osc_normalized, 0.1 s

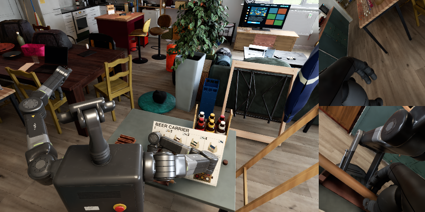R 211 -172 38, 1 1 -100, -93 36 0, 12, tips 16 32 124, 24 60 125, 6 59 125, -10 40 60, -21 40 54. L 629 448 304, 0 1 -100, -20 -98 -1, 37, tips 15 -21 125, 24 -73 125, 6 -72 125, -10 -40 66, -21 -39 59. Base. Camera -433 -181 993, 81 -4 -59, -4 -100 1

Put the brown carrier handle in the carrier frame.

[-0.002, 0.000, 0.045, 0.000, 0.000, 0.000, 1.00, 0.000, 0.000, 0.000, 0.000, 0.000, 0.000, 0.000, 0.000, 0.000, 0.001, 0.005, -0.010, -0.002, 0.005, -0.007, 0.000, 0.000, 0.000, 0.000, 0.000, 0.000, 0.22, 0.000, 0.000, 0.000, 0.000, 0.000, 0.000, 0.000, 0.000, 0.000, 0.000, 0.000, 0.000, 0.000, 0.000, 0.000, 0.000, 0.000, 0.000]
